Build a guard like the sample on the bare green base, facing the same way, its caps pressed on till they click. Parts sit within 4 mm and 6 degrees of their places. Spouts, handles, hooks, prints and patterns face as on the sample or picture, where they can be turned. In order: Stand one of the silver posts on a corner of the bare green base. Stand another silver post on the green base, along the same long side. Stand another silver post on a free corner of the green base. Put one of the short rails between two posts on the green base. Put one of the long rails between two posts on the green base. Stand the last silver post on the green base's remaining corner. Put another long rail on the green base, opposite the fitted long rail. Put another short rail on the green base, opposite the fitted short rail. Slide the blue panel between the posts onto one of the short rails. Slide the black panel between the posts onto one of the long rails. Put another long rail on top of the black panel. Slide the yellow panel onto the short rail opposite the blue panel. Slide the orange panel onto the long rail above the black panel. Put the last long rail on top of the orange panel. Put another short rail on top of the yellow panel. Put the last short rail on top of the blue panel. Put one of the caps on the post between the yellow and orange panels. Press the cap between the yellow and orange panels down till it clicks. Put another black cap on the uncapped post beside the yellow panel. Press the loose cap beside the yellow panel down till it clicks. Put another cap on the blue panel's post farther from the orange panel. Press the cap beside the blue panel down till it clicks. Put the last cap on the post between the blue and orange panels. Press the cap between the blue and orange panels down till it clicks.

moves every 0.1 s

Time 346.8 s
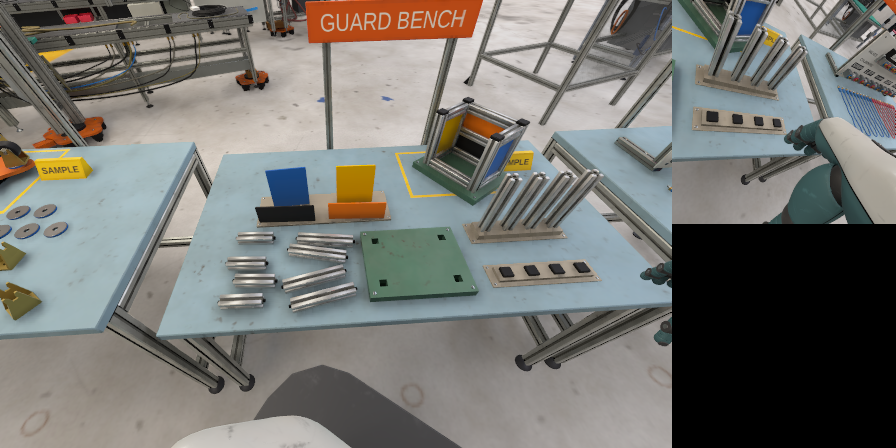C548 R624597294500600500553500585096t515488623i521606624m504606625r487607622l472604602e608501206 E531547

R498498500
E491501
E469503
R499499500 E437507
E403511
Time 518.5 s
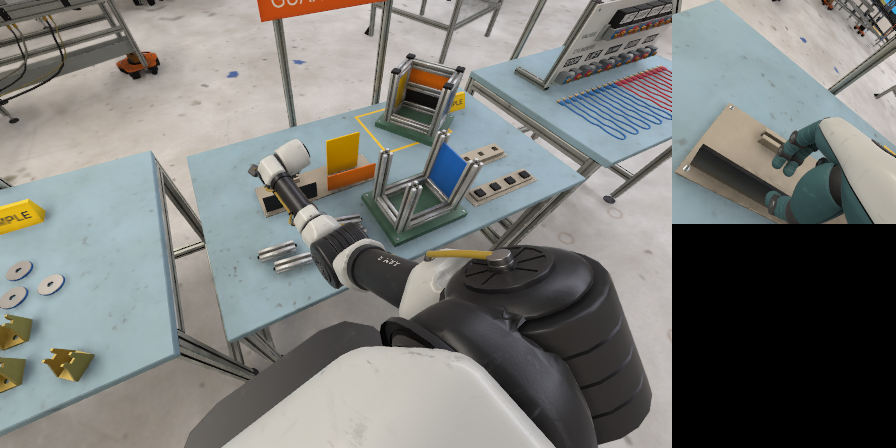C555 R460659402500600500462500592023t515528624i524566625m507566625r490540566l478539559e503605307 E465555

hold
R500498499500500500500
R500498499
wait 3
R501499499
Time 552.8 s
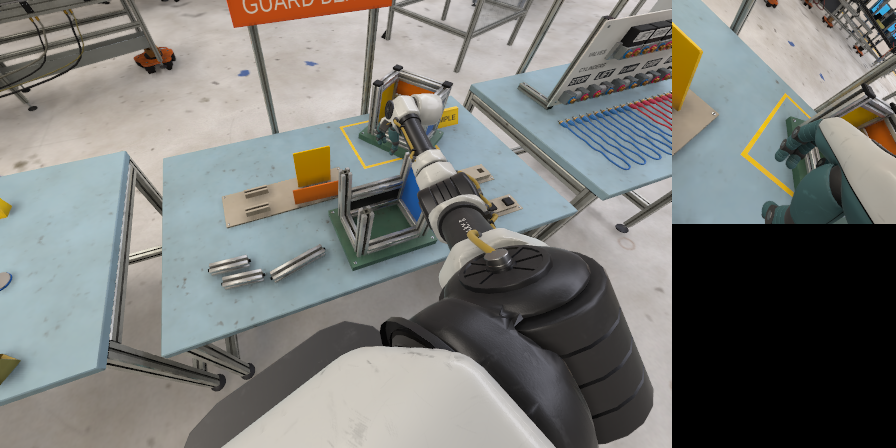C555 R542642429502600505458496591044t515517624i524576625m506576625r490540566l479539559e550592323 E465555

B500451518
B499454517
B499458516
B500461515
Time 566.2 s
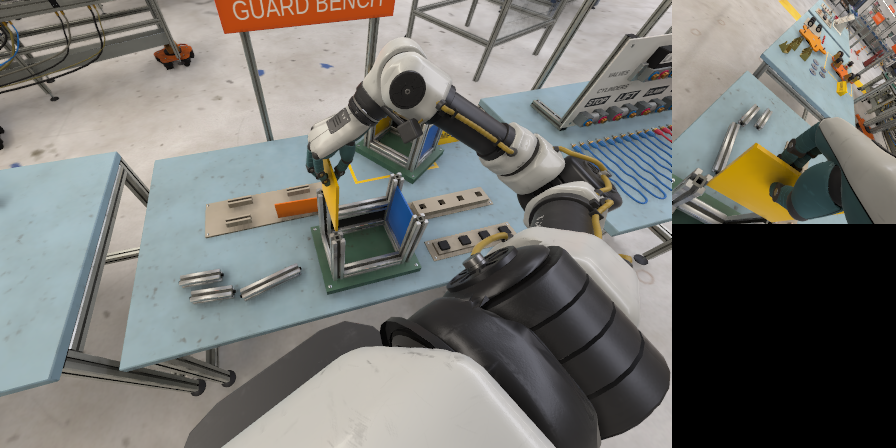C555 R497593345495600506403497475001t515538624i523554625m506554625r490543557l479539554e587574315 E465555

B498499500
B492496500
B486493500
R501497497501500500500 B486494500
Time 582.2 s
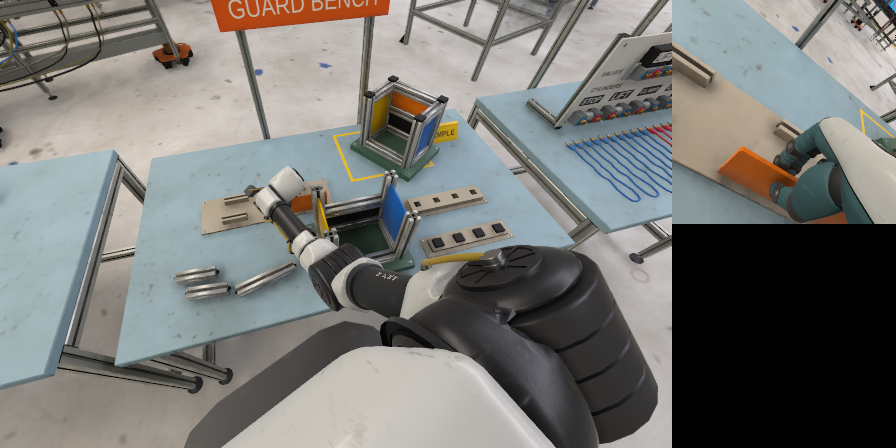C555 R461672393500600500480500598001t515537624i524553625m506554625r490541564l479539557e502611299 E465555

Rt502517494i497490496r500500497l501500498
Rr500500497l500500498
Rr500500497l500500498
hold
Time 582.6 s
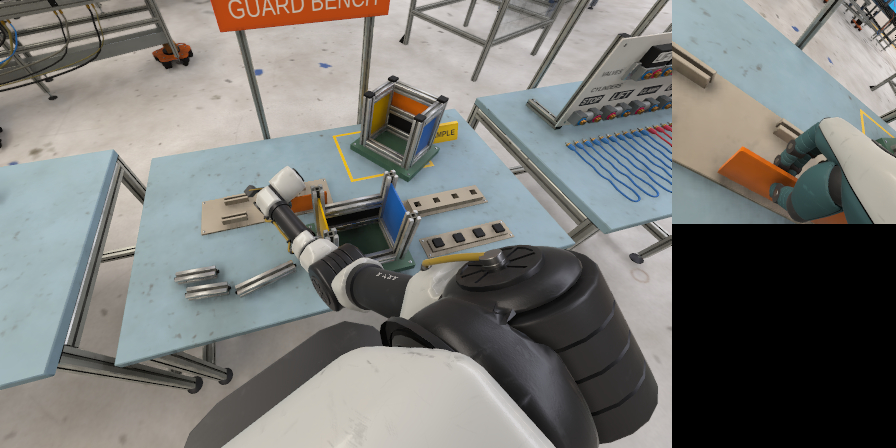C555 R461672393500600500480500598001t514537624i524553626m506554625r490540560l479540554e502611299 E465555

Rr500500497l500501498
hold
hold
R500495499r500501498l500501498
R500491499
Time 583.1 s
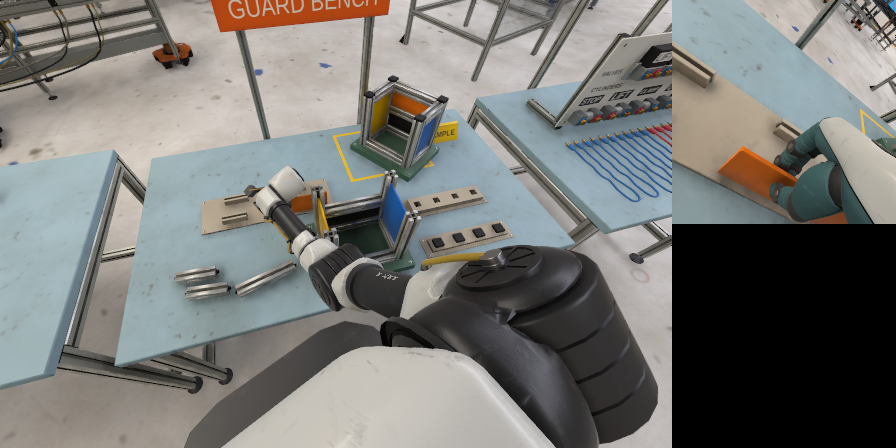C555 R461671393500600500480500598001t514537624i524553626m506554625r490541558l478541552e502611299 E465555

R500483499
R500476498r499501499
R500473499
R500479499
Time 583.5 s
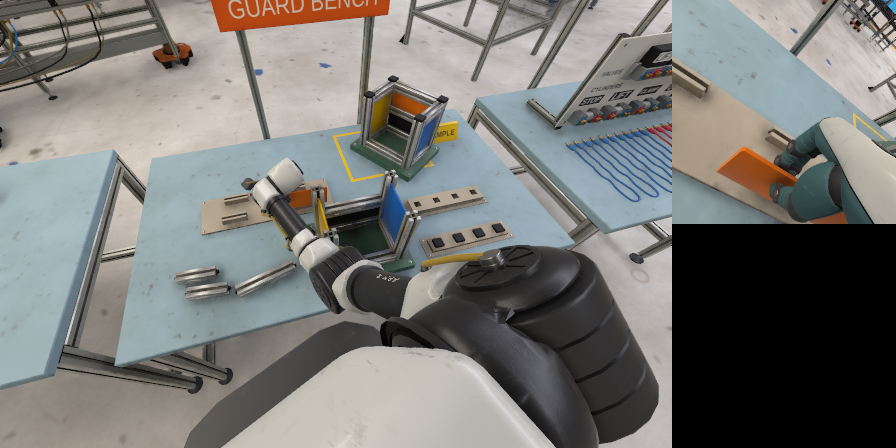C555 R461665393500600500480500598001t514537624i524553625m506554625r490542556l478541551e502612298 E465555

R500486499
hold
hold
hold
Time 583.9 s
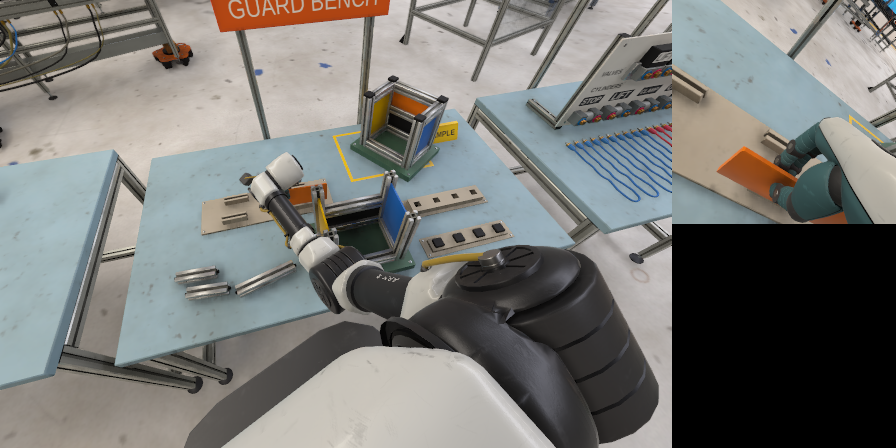C555 R461661393500600500480500598001t514537624i524553625m506554625r490542556l478541551e502612298 E465555

Rr500501499l501499502
hold
hold
Rr500501500l501499501
hold
Rl501499501
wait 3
R500492499
R501486498
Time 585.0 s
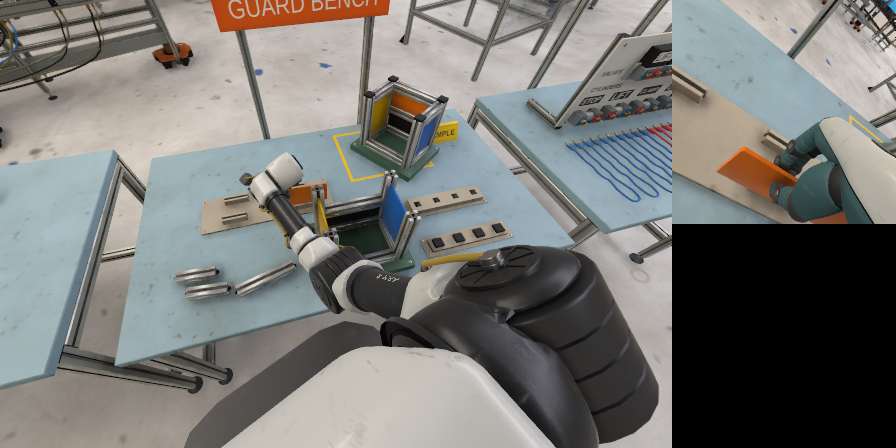C555 R461660393500600500480500598001t514537624i524553625m506554625r490543556l479539553e502612298 E465555

R505475498501500499500
R512467496
R523460494502500498500
R533459490502500498500
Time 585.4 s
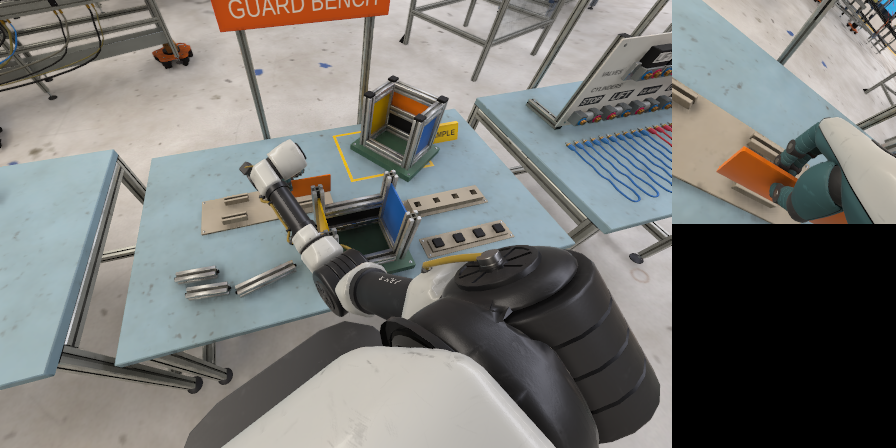C555 R466648392501600501480499598001t514537624i524553625m506554625r490543556l479539553e505613297 E465555

R538458489502500498500
R540457489502500498500
R540457489502500497500
R539458489502500497500
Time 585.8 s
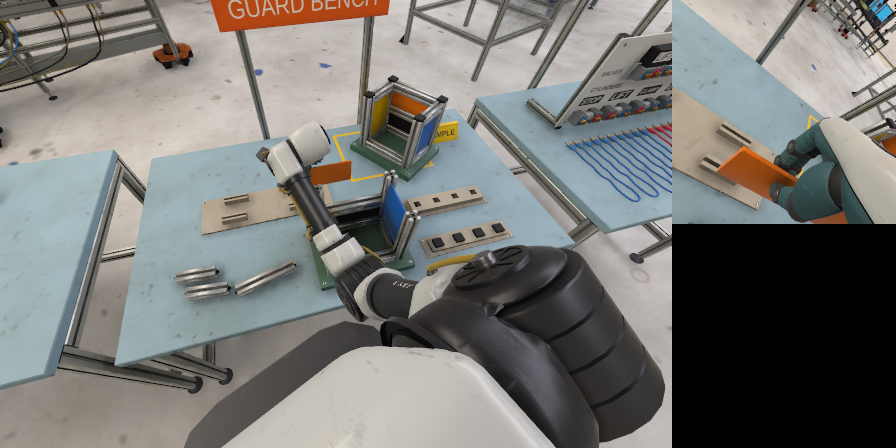C555 R482632389504600505480496598001t514537624i524553625m506554625r490543556l479539553e514617296 E465555

R539458489502500497500
R538458487502500497500
R533460481
R527463475501500498500
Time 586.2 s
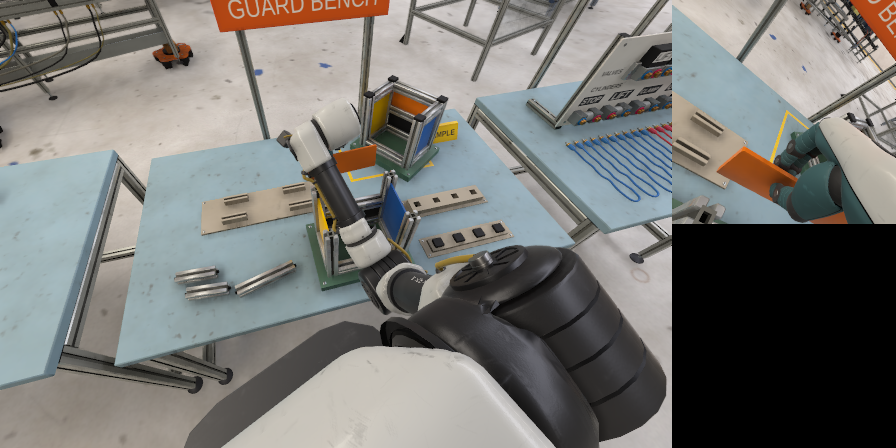C555 R497616383507599508480494598001t514537624i524553625m506554625r490543556l479539553e526618300 E465555

R519470474501500498500
R513478477501501498500
R506491484
R503503491
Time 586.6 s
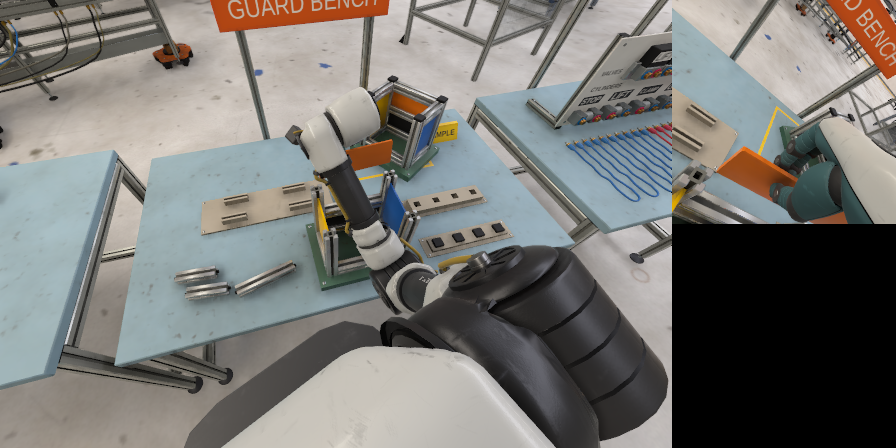C555 R503607375509599510480492598001t514537624i524553625m506554625r490543556l479539553e530618299 E465555

R500510497
R500510499
R499506499
hold
